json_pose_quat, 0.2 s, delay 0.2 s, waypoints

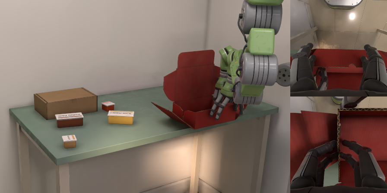R 513 -124 44, 0 0 -100, -2 100 0, 11, tips 19 -10 146, 18 16 147, -18 8 145, -18 -7 145. L 403 -38 59, 13 0 -99, 0 100 0, 126, tips 18 74 146, 18 -74 146, -18 -73 147, -18 74 147. Base. Camera -756 1195 634, 79 -54 -30, -55 -83 3
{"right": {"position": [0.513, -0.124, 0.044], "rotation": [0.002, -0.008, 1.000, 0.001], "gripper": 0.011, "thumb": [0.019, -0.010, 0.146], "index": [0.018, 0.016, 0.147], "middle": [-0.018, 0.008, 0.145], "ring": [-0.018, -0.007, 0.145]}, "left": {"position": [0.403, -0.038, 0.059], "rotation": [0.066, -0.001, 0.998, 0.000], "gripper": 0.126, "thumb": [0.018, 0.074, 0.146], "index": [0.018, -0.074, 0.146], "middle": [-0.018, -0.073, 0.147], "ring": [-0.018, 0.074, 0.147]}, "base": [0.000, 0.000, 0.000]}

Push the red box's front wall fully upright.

{"right": {"position": [0.512, -0.124, 0.042], "rotation": [0.000, -0.009, 1.000, 0.001], "gripper": 0.000, "thumb": [0.019, 0.001, 0.144], "index": [0.018, 0.003, 0.144], "middle": [-0.018, -0.006, 0.140], "ring": [-0.018, 0.009, 0.138]}, "left": {"position": [0.403, -0.039, 0.060], "rotation": [0.068, -0.004, 0.998, -0.001], "thumb": [0.018, 0.074, 0.147], "index": [0.018, -0.074, 0.147], "middle": [-0.018, -0.074, 0.147]}}
